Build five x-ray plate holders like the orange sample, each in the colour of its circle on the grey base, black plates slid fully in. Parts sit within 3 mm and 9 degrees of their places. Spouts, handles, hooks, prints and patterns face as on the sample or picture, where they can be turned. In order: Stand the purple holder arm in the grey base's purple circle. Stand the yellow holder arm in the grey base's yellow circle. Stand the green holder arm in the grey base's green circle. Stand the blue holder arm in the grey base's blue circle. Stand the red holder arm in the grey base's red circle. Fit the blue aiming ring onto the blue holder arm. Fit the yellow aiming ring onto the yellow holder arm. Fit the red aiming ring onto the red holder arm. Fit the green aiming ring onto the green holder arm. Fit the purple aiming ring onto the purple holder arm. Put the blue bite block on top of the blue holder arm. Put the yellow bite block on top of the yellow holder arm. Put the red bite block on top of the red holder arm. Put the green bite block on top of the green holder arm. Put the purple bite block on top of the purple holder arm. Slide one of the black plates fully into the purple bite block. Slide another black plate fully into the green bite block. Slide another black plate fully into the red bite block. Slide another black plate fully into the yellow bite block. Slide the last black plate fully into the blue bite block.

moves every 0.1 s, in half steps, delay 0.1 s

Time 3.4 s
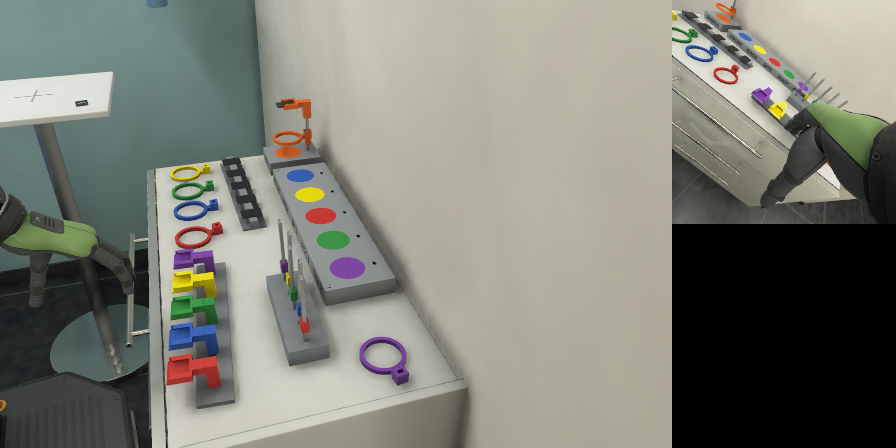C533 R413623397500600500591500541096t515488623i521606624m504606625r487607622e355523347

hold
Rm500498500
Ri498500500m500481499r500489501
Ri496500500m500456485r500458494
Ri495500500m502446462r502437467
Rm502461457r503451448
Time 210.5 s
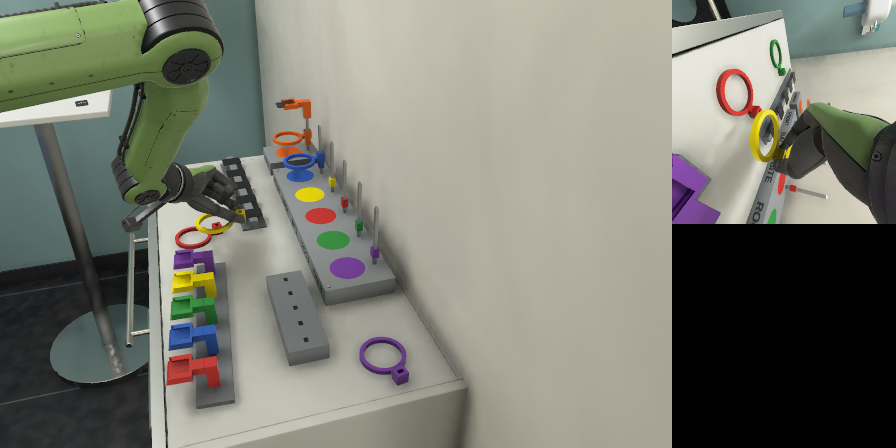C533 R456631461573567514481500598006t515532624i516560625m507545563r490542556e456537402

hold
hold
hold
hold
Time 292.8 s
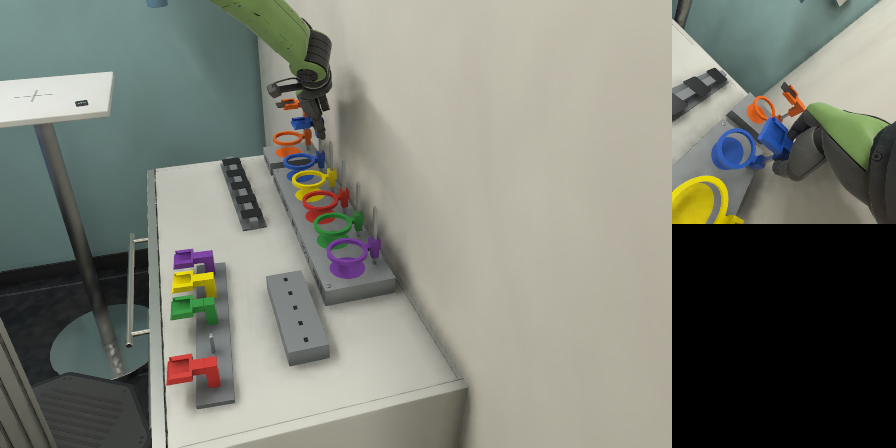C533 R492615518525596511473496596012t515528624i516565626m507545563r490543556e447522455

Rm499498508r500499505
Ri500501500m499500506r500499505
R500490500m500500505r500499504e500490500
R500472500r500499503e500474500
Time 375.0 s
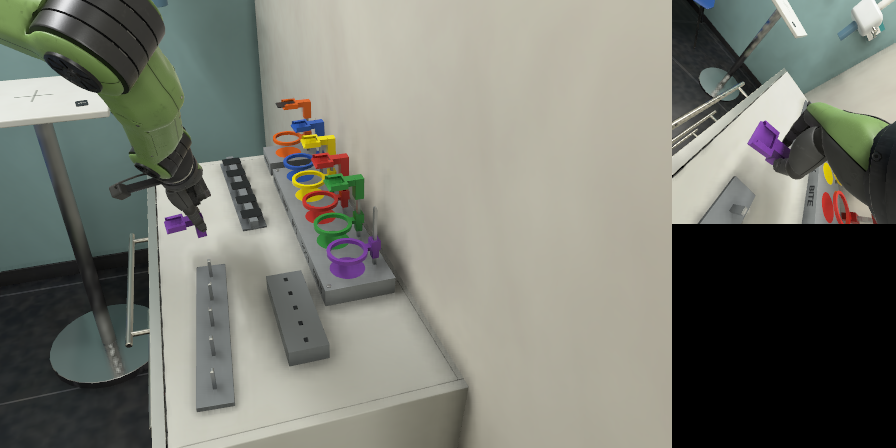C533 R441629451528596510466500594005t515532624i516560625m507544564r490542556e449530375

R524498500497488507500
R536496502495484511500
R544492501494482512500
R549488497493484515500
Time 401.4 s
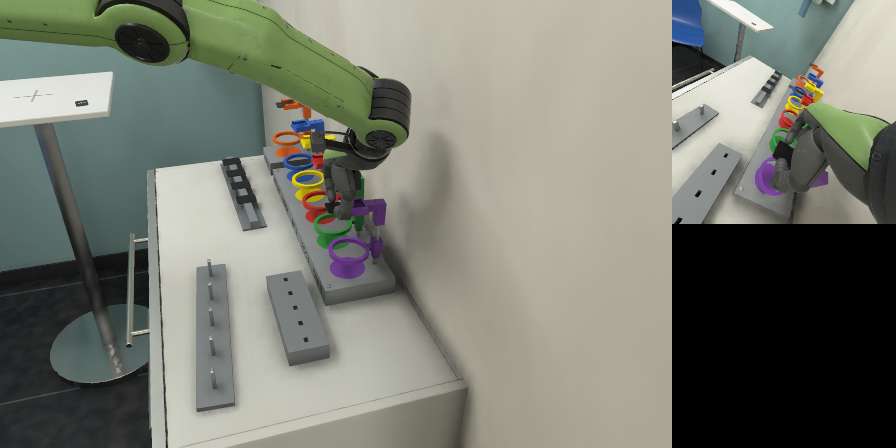C533 R502612431492600496474502596015t518525607i517567608m507545563r489543556e455529395

R512500504503500493500
R511500505
R507502503500500497500
hold
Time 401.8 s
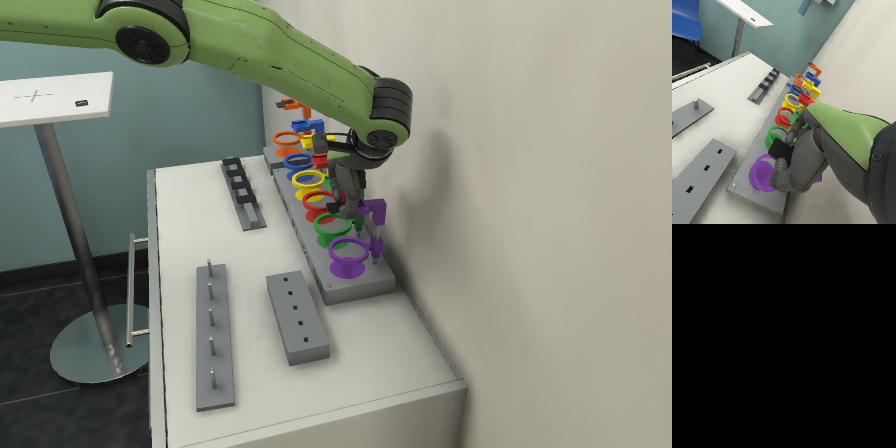C533 R504612432495600497474501596015t518525607i517567608m507545563r489543556e455530395

hold
hold
hold
hold
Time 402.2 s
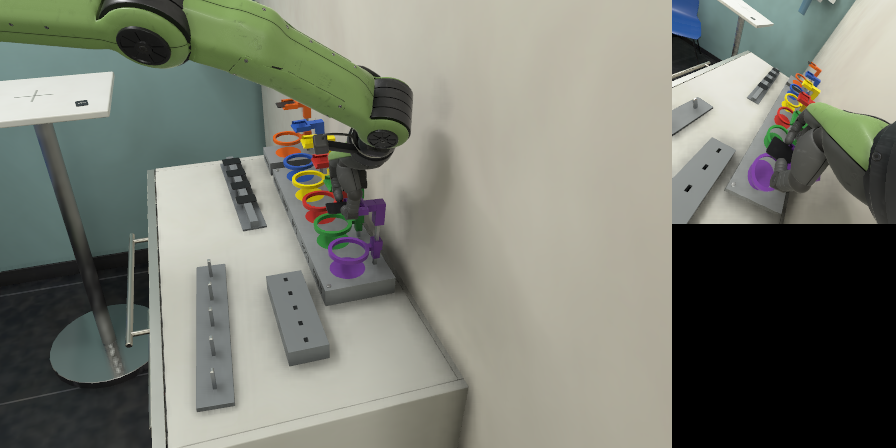C533 R504612432496600497474501596015t518525607i517567608m507545563r489543556e455530395

hold
hold
hold
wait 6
R498498501500494497500t500507496i501494498
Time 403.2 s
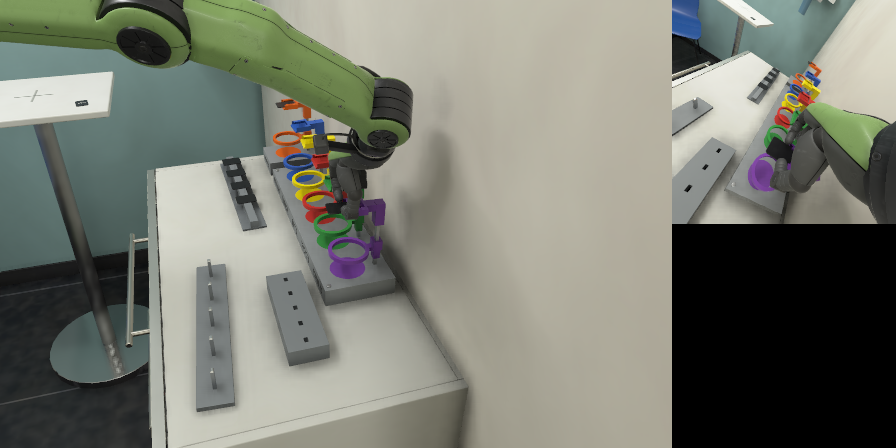C533 R504612432496600497474501596015t518525607i517567608m507545563r489543556e455530395

R498496501499490496500t500511495i502490496m500500501
R501496502499492496500t500512494i502488495
R504498502501498494500t501509498i502490497m499500500
R506500501501500494500m500500499
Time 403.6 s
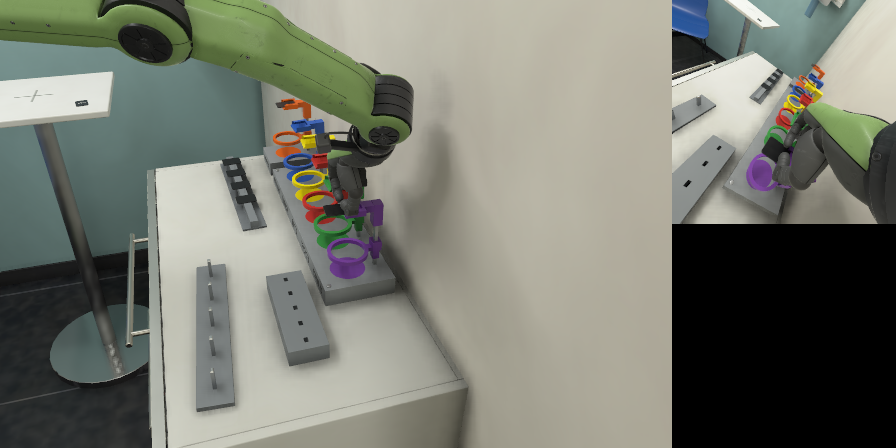C533 R505611432498600497469502595001t518535602i519557604m507545564r489543556e456529396

R506500501501500494500t499496505i499500505m500499511r501497510
R504502502t499496504i499500505
Rt499499503i499499503
Rt500503501i500497501
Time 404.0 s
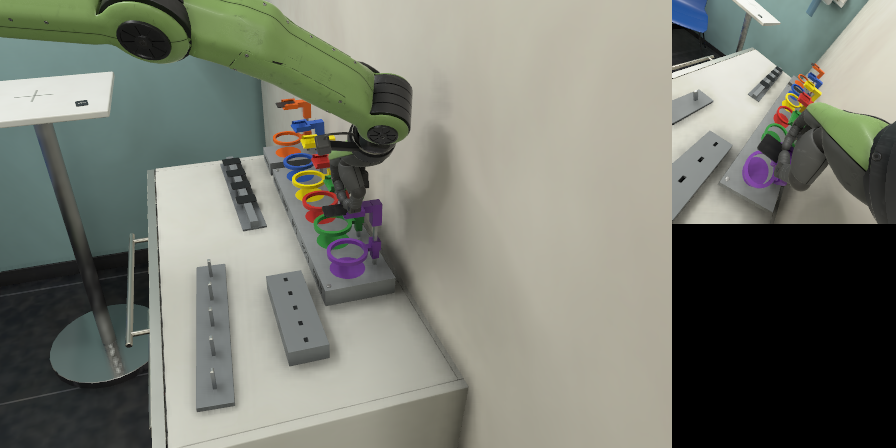C533 R506611433502600498469503595000t518535606i519554607m507543572r490540564e456529395

R500500500t500505500
Rt500505500i500499500
Rt500505500
Rt500501499
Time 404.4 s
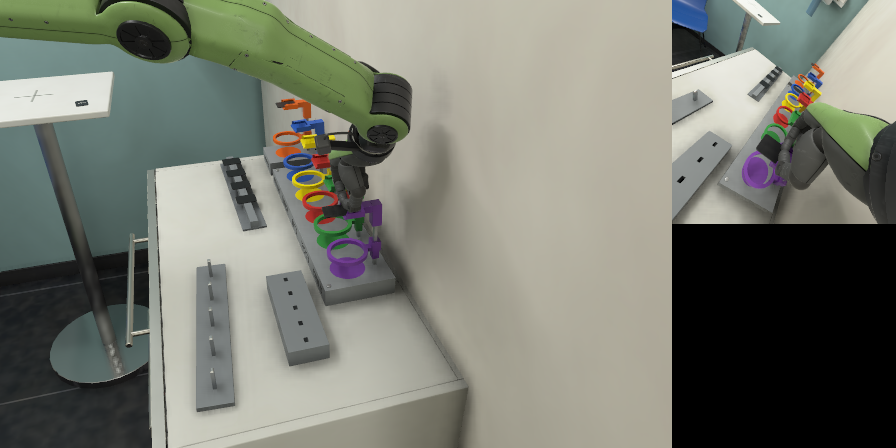C533 R506611433502600498469503595000t517539607i519551608m507544574r490540566e456529396

Rt500495501i499505500
Rt499488500i498515500
Rt499483500i498517499
Rt499484499i498518499
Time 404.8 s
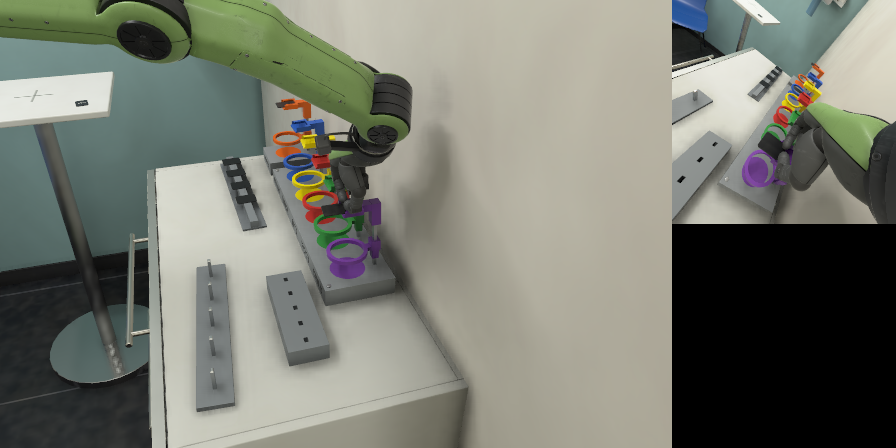C533 R506611433502600498469503595005t517532607i518561608m507544574r490540566e456529395

Rt500489500i499512500
Rt500496499i499505500
Ri500500501
Rt500501500i500498500
hold
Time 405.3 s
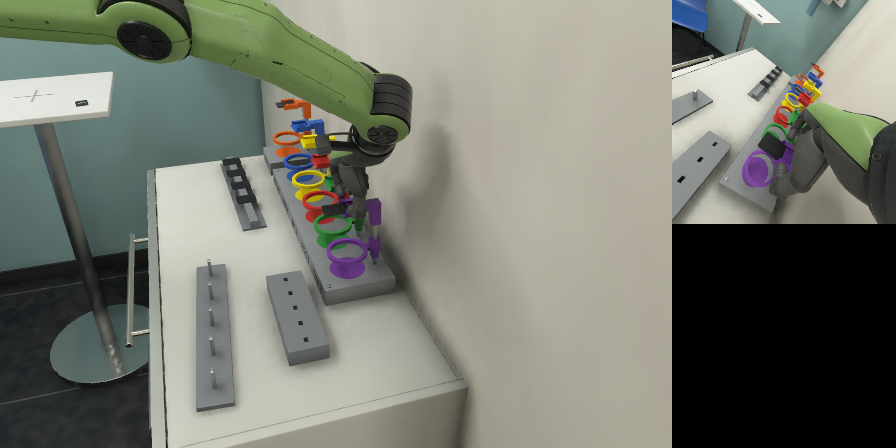C533 R506611433502600498469503595024t517520606i516574608m506544574r490540566e456529395

hold
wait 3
R485500496500502510500t500502500i500498500
R467500491499504523500t500502499i501497499m500500499
R454500486496504529500t500501500i500499500m500499500
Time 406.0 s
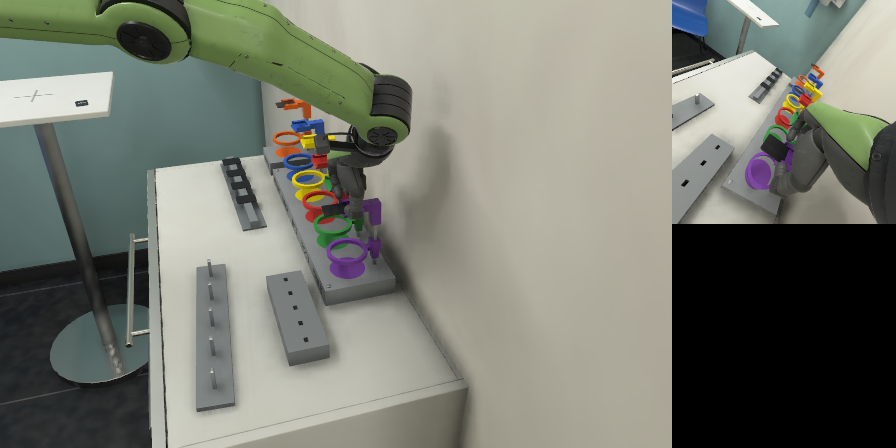C533 R504612432497600498470501595022t516521607i517572607m506544574r490540566e456529395

R451502485492502527500t500502499i500497499m500500499
R457508501495500518500t501507498i501492498m500500497r500501498
R467514516499500508500t501504500i501496501m499500500r500501500
R480516524t501503501i500497502m500500501r500500501
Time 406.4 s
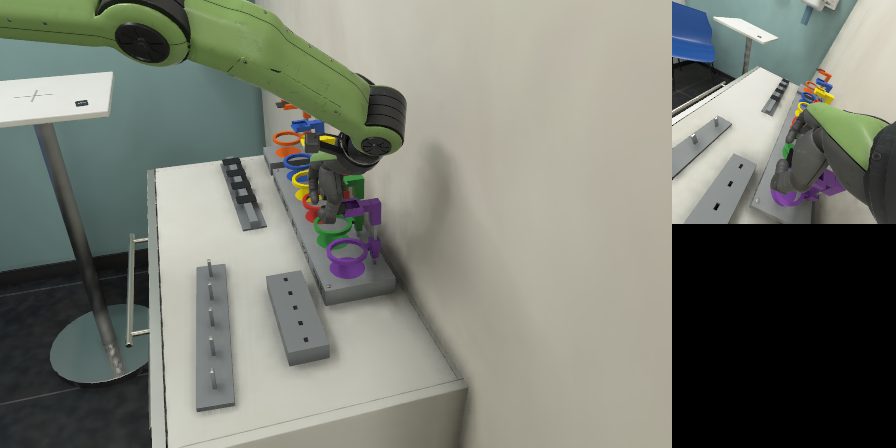C533 R494613431480598495471499596014t517526605i518566606m506544572r490540565e455529395

R490514524500500497500m500500502
R500508517501500494500t500502500i500498500
R506502508501500494500t500500499i501497499
R509496503502500496500t500506498i501492497m500500498r500500498
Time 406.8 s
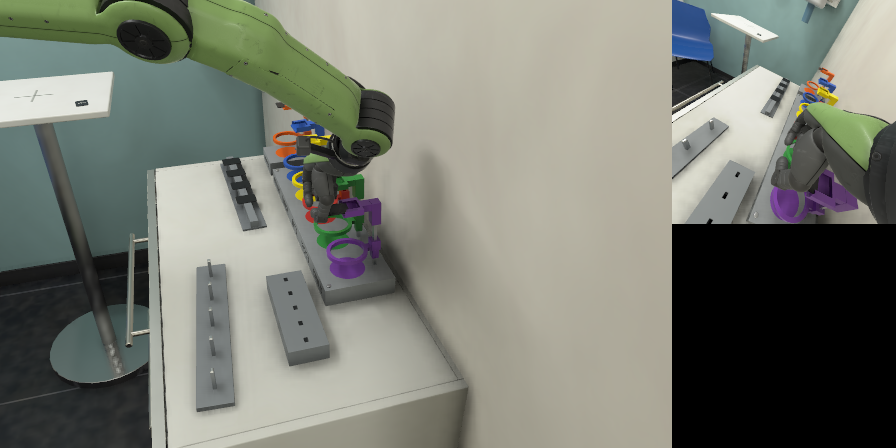C533 R492615435482598495471500596011t517528606i518565608m506544574r490540566e456529395

R512492504502500496500t500501500i500498499m499500500r499500500
R511490505i499502501m500500501
R511490505500500497500r500500501
R511494505502500496500t499499501
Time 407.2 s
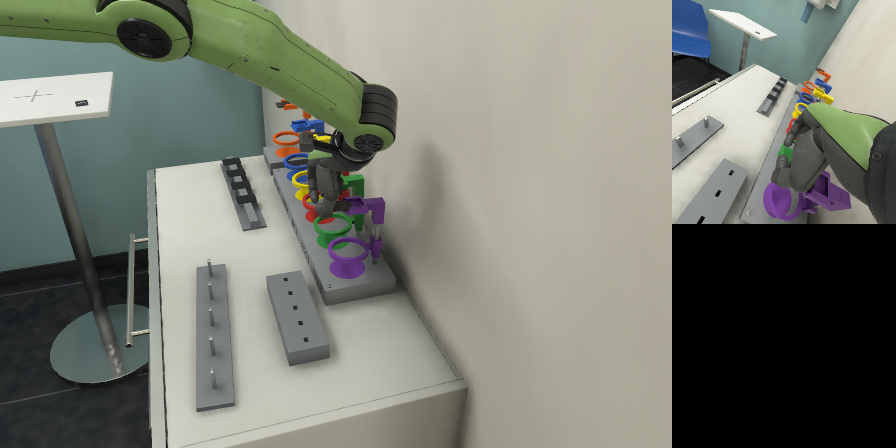C533 R495614436485599496471500596008t518530606i518563607m506544574r489540566e456528396

R511498505501500494500i500501500
R511500505501500494500
R511500505501498494500
R513500505503498493500t497501500
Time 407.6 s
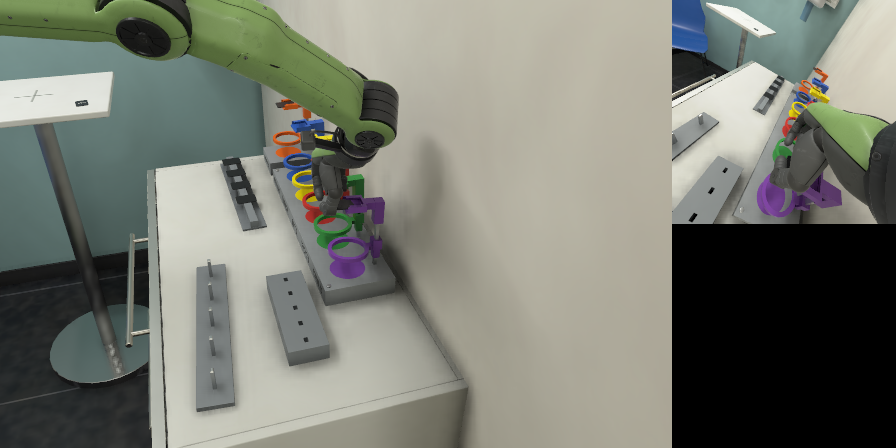C533 R497613437489599497472500596010t520528607i518564608m506544575r490540566e456528396

R515500507503500493500t495502499
R515500507503500493500
R515500507500498493500t493502499
R515500507500498493500t492502499
